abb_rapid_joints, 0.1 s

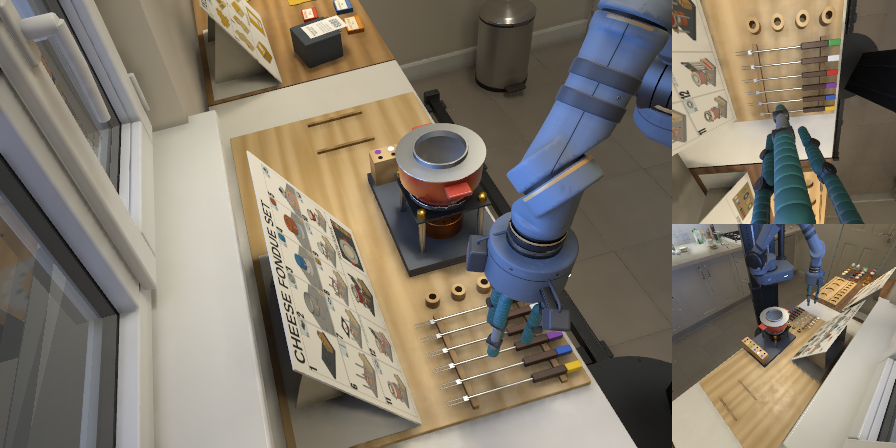R joints 40 -92 28 115 -14 38 76, 410 174 948, 8 3 -100, -50 -86 -7, 46. Torso joints 793. Base. Camera 487 617 1662, 20 -65 -73, -98 -16 -13
MoveAbsJ [39.9,-92.1,28.3,114.5,-14.4,38.4,76.4], vmax, fine, tool0;
g_MoveTo 46.3;
Set_torso [792.6];
Set_base [0.0,0.0,0.0];

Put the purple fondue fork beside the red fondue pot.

MoveAbsJ [46.0,-96.9,33.9,119.5,-14.8,24.3,87.1], vmax, fine, tool0;
g_MoveTo 23.4;
Set_base [0.0,-0.2,0.0];
